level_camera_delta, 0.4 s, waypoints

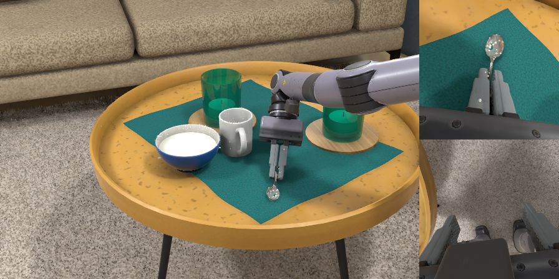R 639 565 1256, 0 100 0, 97 0 24, 94. L 121 698 1048, -17 71 -68, -98 -7 17, 8. Camera 1135, -2 50 87, 100 4 0

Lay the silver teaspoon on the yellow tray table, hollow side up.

L500500500500500500516
